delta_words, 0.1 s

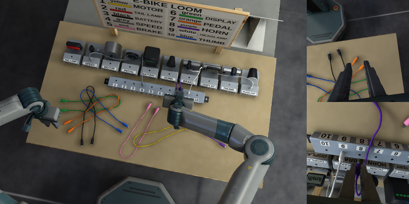R 110 1403 372, 12 80 59, -98 0 19, 12. L -437 1276 194, -3 98 -18, -98 1 19, 29. Base. Camera 2308, -1 98 22, 100 1 0

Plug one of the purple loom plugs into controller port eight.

R left 1 down 18 near 1 tipaway 0 close 12 L near 1 B500500500
